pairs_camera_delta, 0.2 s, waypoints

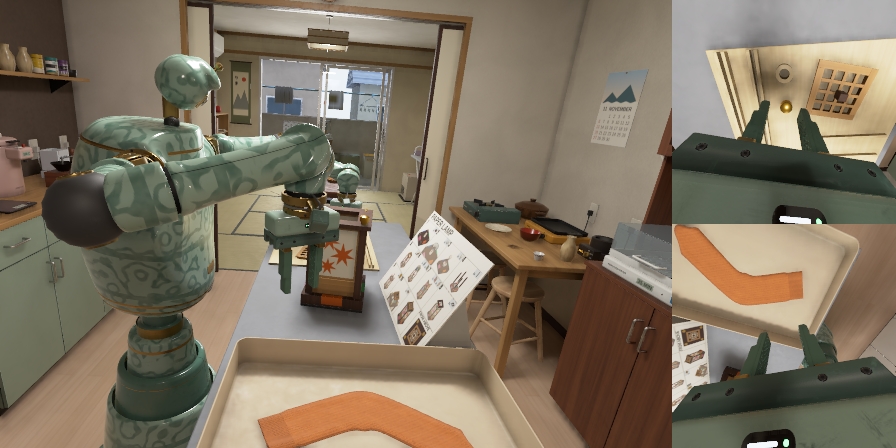R -60 96 631, -7 95 30, -84 10 -53, 40. L 29 32 1414, -7 96 28, -96 -14 23, 39. Base. Camera 1405, 7 -95 -30

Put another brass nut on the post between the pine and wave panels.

R: position x=+0 y=+0 z=+0 | L: position x=-5 y=+19 z=+34 rotation rx=+0.1 ry=-0.9 rz=-0.3 | base forward=+0 left=+0 turn_left=+0.0
